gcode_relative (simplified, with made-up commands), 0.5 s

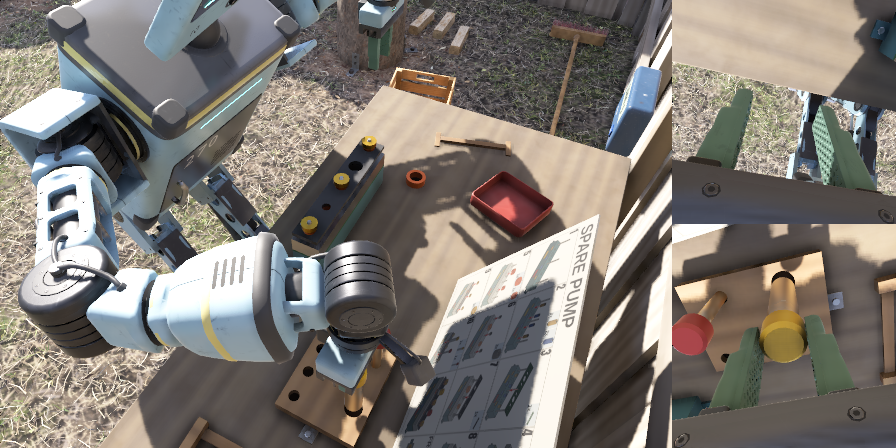R 606 -290 154, 0 0 -100, 8 -100 0, 31. L 308 303 207, 0 1 -100, 9 -100 -1, 46. Base. Camera 735 -527 784, -35 53 -77, 84 54 -1

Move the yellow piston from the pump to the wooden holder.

T1 G91 G1 X0.2 Y-0.3 Z-5.3 A0.0 B0.0 C0.0 S0.2
